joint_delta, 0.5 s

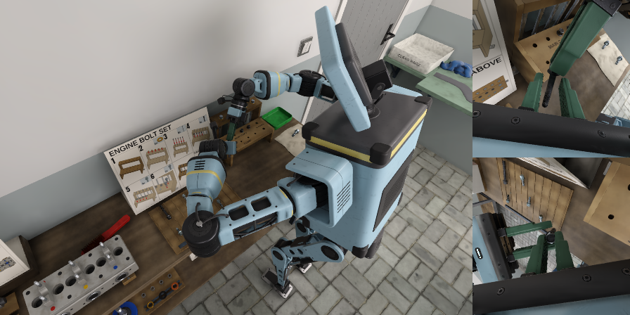R joints 100 1 -79 73 106 -71 44, 447 166 197, -25 55 -79, 31 -73 -61, 13. L joints 84 72 -74 125 99 -42 -7, 431 189 174, 29 -71 -65, -81 -54 23, 26. Torso joints 474. Base. Camera -87 753 1002, 42 -50 -76, -71 -70 7

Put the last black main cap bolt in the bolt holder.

R549516458534470506590487 L508584511480519409521495 B500500500
